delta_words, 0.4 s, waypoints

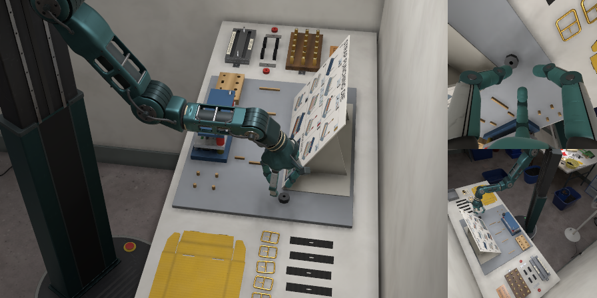R 128 1269 1231, 0 100 1, -98 0 -18, 38, tips 0 -27 152, 24 14 153, -24 14 152. Base. Camera 1358, -1 68 73, 100 2 0

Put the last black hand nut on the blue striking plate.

R right 13 down 6 near 15 tipaway 0 close 1t500500500i499500499m500500500 B500500500
